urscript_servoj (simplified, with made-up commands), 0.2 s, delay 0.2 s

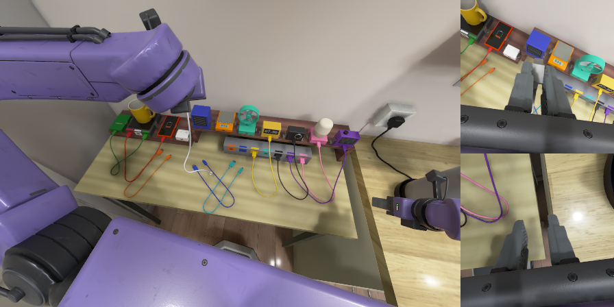R joints 101 110 68 136 50 72 4, 401 -388 147, 44 6 -90, 12 -99 0, 28. L joints 144 57 76 138 45 123 55, 410 211 417, 65 29 -70, 41 -91 0, 16. Torso joints 827. Base. Head 16 57. Camera 117 19 679, 52 15 -84, 28 -96 0
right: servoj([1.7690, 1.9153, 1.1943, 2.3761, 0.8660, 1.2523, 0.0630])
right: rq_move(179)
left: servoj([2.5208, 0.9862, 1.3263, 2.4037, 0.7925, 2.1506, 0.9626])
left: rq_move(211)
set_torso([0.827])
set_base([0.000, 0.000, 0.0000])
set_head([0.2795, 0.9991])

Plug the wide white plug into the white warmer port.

right: servoj([1.7686, 1.9143, 1.1936, 2.3749, 0.8658, 1.2516, 0.0632])
left: servoj([2.5340, 1.0696, 1.4217, 2.2729, 0.9387, 1.9852, 0.6494])
left: rq_move(252)
set_base([0.000, 0.000, -0.0003])
